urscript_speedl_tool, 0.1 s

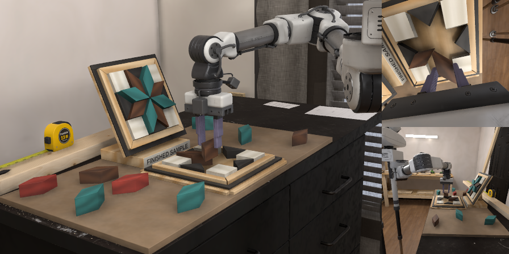R 33 358 1230, 1 100 0, 80 -1 -60, 37. Base. Camera 460, -1 25 97, 100 4 0

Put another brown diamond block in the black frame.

speedl(in_tool([0.001, 0.001, 0.051, 0.00, 0.00, 0.00]), a=5)
rq_move(187)
set_base([0.000, 0.000, 0.00])
